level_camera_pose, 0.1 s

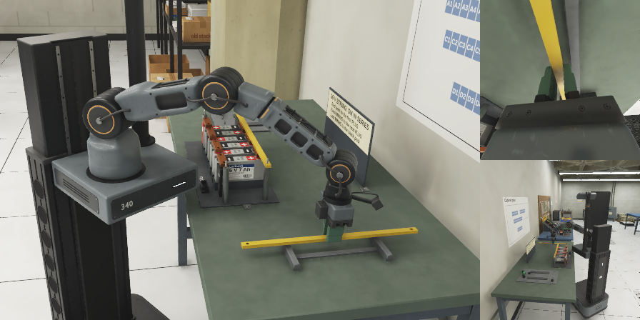R 260 698 1067, -1 100 0, 20 0 -98, 15. Base. Camera 739, 2 42 91, 100 -4 0
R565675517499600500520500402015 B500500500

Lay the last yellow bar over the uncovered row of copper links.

R560670515500600500520500402000
